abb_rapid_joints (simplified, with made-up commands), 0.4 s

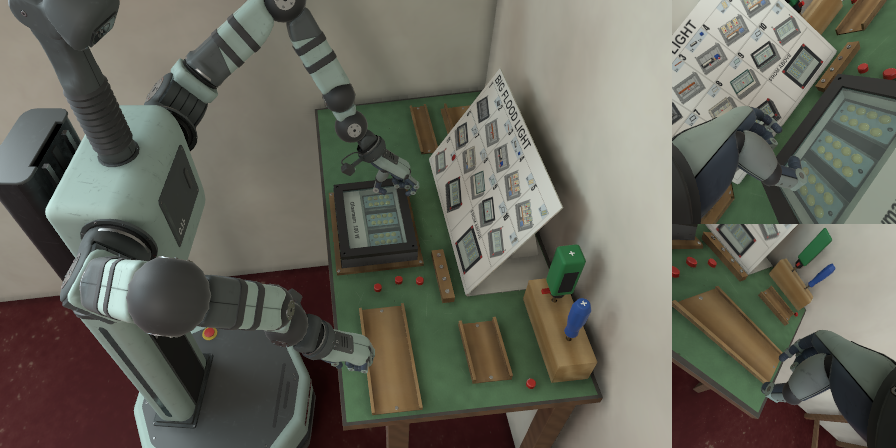R joints 138 27 15 133 19 29 -19, 445 -200 891, 0 1 -100, 99 12 0, 23, tips 12 14 104, 13 64 105, 5 37 62, -9 34 55. L joints 130 29 6 115 0 19 -27, 508 239 858, 0 -13 -99, -100 6 -1, 26, tips 13 -14 91, 13 -69 93, 5 -37 62, -8 -34 55. Torso joints 712. Base. Camera 536 -674 1869, -12 63 -77, 99 9 -8
T_ROB_R: MoveAbsJ [138.3,27.1,15.5,132.9,18.8,28.9,-19.0], v10, fine, tool0;
T_ROB_R: g_MoveTo 23.3;
T_ROB_R: Set_thumb [12.1,14.3,104.0];
T_ROB_R: Set_index [13.0,63.8,105.2];
T_ROB_R: Set_middle [5.4,36.5,62.0];
T_ROB_R: Set_ring [-8.7,33.5,55.2];
T_ROB_L: MoveAbsJ [130.3,29.4,6.0,115.4,0.2,18.8,-27.1], v10, fine, tool0;
T_ROB_L: g_MoveTo 26.4;
T_ROB_L: Set_thumb [13.4,-13.8,90.7];
T_ROB_L: Set_index [12.8,-68.6,92.5];
T_ROB_L: Set_middle [5.3,-37.0,61.9];
T_ROB_L: Set_ring [-8.1,-33.7,55.2];
Set_torso [712.4];
Set_base [0.0,0.0,0.0];

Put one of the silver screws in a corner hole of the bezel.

T_ROB_R: MoveAbsJ [138.4,27.2,15.4,133.0,18.8,28.9,-19.1], v10, fine, tool0;
T_ROB_R: g_MoveTo 23.5;
T_ROB_R: Set_thumb [12.9,13.9,104.3];
T_ROB_R: Set_index [13.1,63.6,105.2];
T_ROB_R: Set_middle [5.4,36.5,61.7];
T_ROB_R: Set_ring [-8.7,33.5,54.9];
T_ROB_L: MoveAbsJ [123.4,17.4,13.7,100.4,0.1,8.0,-30.0], v300, fine, tool0;
T_ROB_L: g_MoveTo 12.1;
T_ROB_L: Set_thumb [14.3,-23.3,90.3];
T_ROB_L: Set_index [14.6,-56.6,90.6];
T_ROB_L: Set_middle [5.3,-37.0,61.6];
T_ROB_L: Set_ring [-8.2,-33.7,54.8];
Set_base [0.1,0.1,0.0];
